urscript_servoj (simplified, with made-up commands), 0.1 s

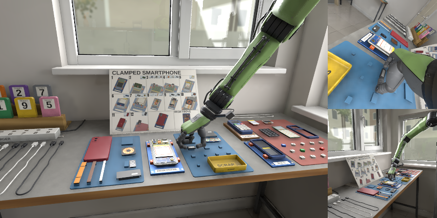R joints -53 56 79 11 57, 169 -508 4, 0 0 -100, 100 -1 0, 20, tips 17 22 106, 17 71 107, 6 44 74, -10 40 66. Torso joints 802. Base. Camera 383 94 375, -16 -93 -32, -99 17 2
servoj([-0.9220, 0.9818, 1.3728, 0.1925, 0.9883])
rq_move(201)
set_thumb([0.017, 0.022, 0.106])
set_index([0.017, 0.071, 0.107])
set_middle([0.006, 0.044, 0.074])
set_ring([-0.010, 0.040, 0.066])
set_torso([0.802])
set_base([0.000, 0.000, 0.0000])

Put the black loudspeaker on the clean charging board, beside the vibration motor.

servoj([-0.9216, 0.9809, 1.3725, 0.1923, 0.9874])
rq_move(206)
set_thumb([0.017, 0.025, 0.106])
set_index([0.017, 0.069, 0.107])
set_base([0.000, 0.000, -0.0001])
